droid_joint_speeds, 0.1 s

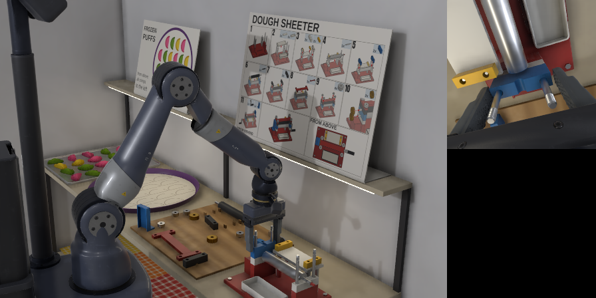R joints 3 38 91 1 51 76, 501 -23 914, -1 1 -100, -98 -17 1, 82. Torso joints 514. Base. Camera -227 -1352 1669, 40 87 -31, 91 -42 0

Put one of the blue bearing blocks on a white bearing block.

[0.00, 0.00, 0.00, 0.00, 0.00, 0.00, 0.18, 0.000, 0.000, 0.000, 0.00]
